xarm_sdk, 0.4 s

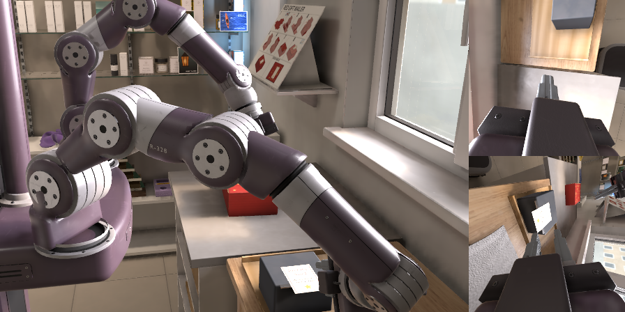R 472 -293 149, 0 88 -48, -1 48 88, 28. L 477 78 213, 33 -37 -87, -92 8 -38, 0. Base. Camera 168 -966 598, 20 93 -31, 98 -20 1
right.set_servo_cartesian([471.9, -293.5, 149.4, 118.9, 0.2, -179.6])
right.set_gripper_position(255)
left.set_servo_cartesian([477.3, 77.8, 213.2, -156.5, -18.4, -102.7])
left.set_gripper_position(0)
base.move(0.0, 0.0, 0.0)

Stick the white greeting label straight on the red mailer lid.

right.set_servo_cartesian([471.2, -283.0, 120.3, 112.3, 0.1, -179.2])
left.set_servo_cartesian([477.1, 75.1, 213.4, -156.5, -18.3, -102.7])
base.move(0.0, 0.2, 0.0)
